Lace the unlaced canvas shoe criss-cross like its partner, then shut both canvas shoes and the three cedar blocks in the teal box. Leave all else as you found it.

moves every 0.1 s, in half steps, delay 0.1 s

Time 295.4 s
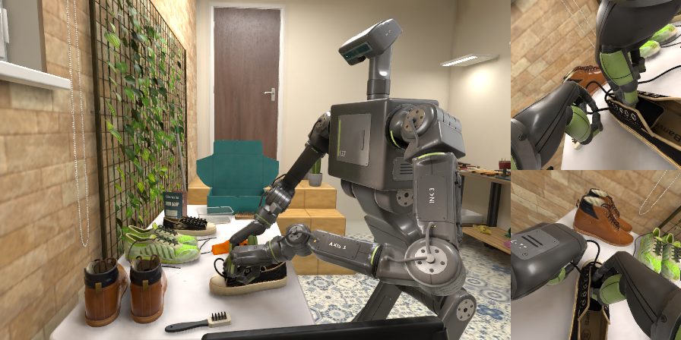C508 R488600466502597474400501496005t515532625i516561625m507543575r490541566l478539560e523563556 L484601452461591516591541489000t517462607i519447608m506455563r490457556l478458550e582562391

L507506517515500499500
L513504523504498499500
L514500526497496501500
L514500528493496502500
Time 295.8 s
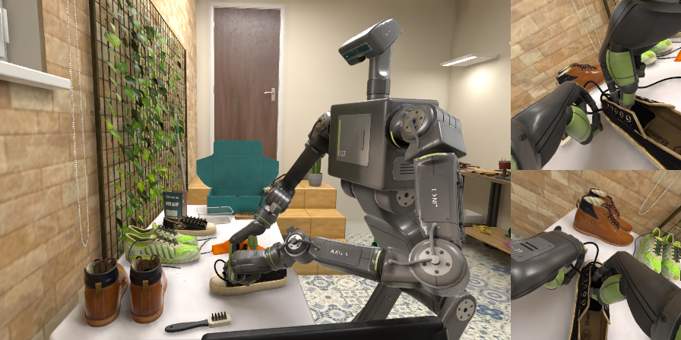C508 R488600466502597474400501496005t515532625i516561625m507543575r490541566l478539560e523563556 L485603455463589528592540494000t517462607i519447608m506455563r490457556l478458550e584563391

L511500525493496502500
hold
hold
hold
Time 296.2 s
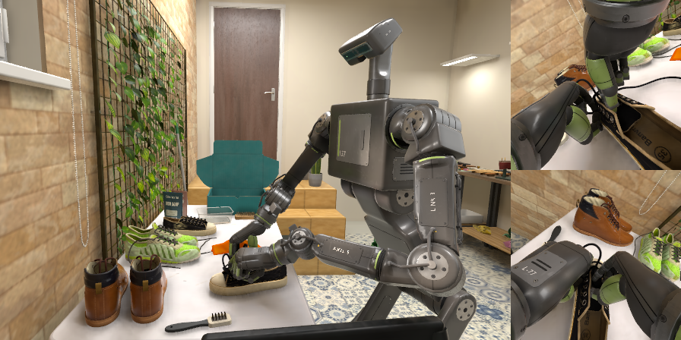C508 R488600466502597474400501496005t514532625i516561625m507543575r490541566l478539560e523563556 L487603460462589524591540495000t517462607i519447608m506455563r490457556l478458550e585566396

hold
Rt502500499
hold
hold
